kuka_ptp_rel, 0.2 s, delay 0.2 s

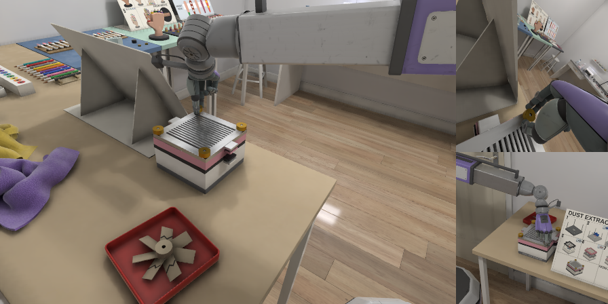R joints -5 80 208 -36 -67 74, 797 -25 877, -1 0 -100, 52 -85 0, 20, tips 16 30 122, 23 64 123, 7 65 123, -8 29 67, -17 31 58. Torso joints 695. Base. Camera 391 517 1216, 40 -71 -58, -85 -52 5

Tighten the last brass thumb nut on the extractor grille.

PTP_REL {A1 3.58, A2 -0.20, A3 -11.0, A4 17.32, A5 7.91, A6 -32.01}
GRIP(26.0)
SET_thumb({thumb_x 0.3, thumb_y -4.7, thumb_z 0.3})
SET_index({index_x 0.1, index_y 3.2, index_z 0.1})
SET_middle({middle_x -0.1, middle_y 4.6, middle_z 0.3})
